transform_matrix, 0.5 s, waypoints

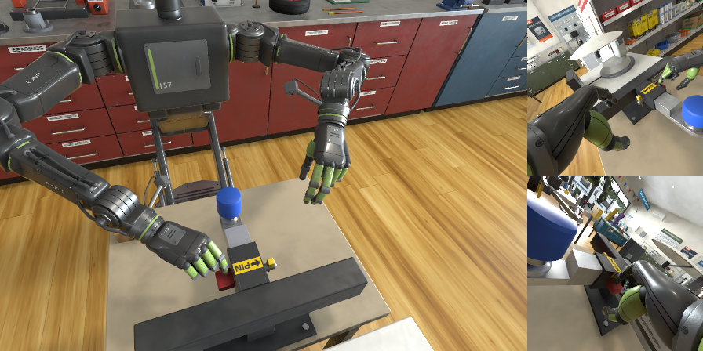R 612 -33 858, 29 33 -90, 57 69 44, 32, tips 15 14 124, 15 80 125, 6 43 74, -10 40 66, -21 39 59. L 552 199 975, 13 -31 -94, -95 25 -21, 71, tips 15 -4 124, 24 -90 125, 7 -90 125, -10 -41 66, -21 -39 59. Base. Camera 920 -50 1427, -66 26 -70, 32 95 5
right matrix: -0.767 0.575 0.286 0.612 0.642 0.690 0.334 -0.033 -0.005 0.440 -0.898 0.858; gripper: 0.032; thumb: 0.015 0.014 0.124; index: 0.015 0.080 0.125; middle: 0.006 0.043 0.074; ring: -0.010 0.040 0.066; little: -0.021 0.039 0.059
left matrix: -0.299 -0.946 0.128 0.552 -0.918 0.248 -0.310 0.199 0.261 -0.210 -0.942 0.975; gripper: 0.071; thumb: 0.015 -0.004 0.124; index: 0.024 -0.090 0.125; middle: 0.007 -0.090 0.125; ring: -0.010 -0.041 0.066; little: -0.021 -0.039 0.059
base: 0.000 0.000 0.000

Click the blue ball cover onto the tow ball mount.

right matrix: -0.767 0.575 0.286 0.612 0.642 0.690 0.334 -0.034 -0.006 0.440 -0.898 0.862; thumb: 0.015 0.015 0.124; middle: 0.006 0.043 0.075
left matrix: -0.299 -0.946 0.128 0.552 -0.918 0.248 -0.310 0.199 0.262 -0.210 -0.942 0.975; middle: 0.006 -0.090 0.125; little: -0.021 -0.040 0.059
